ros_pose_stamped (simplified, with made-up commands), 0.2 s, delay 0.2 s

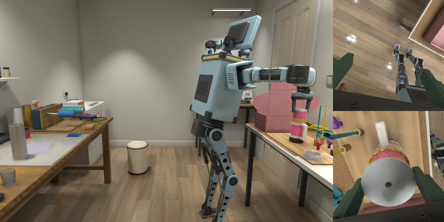R 362 -377 220, 0 0 -100, -97 26 0, 76. L 388 334 537, 0 0 -100, 0 -100 0, 110. Base. Camera -811 -1513 472, 24 95 -18, 97 -24 0
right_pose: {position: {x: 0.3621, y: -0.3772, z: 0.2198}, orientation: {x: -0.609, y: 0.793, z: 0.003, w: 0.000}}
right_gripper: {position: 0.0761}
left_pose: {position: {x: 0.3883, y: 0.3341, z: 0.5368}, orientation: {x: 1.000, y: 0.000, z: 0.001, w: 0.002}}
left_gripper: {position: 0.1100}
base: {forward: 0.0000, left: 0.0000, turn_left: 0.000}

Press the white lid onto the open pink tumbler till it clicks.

right_pose: {position: {x: 0.3621, y: -0.3772, z: 0.2190}, orientation: {x: -0.610, y: 0.792, z: 0.003, w: 0.000}}
right_gripper: {position: 0.0921}
left_pose: {position: {x: 0.3885, y: 0.3342, z: 0.5366}, orientation: {x: 1.000, y: 0.000, z: 0.001, w: 0.002}}
base: {forward: -0.0001, left: 0.0000, turn_left: 0.000}
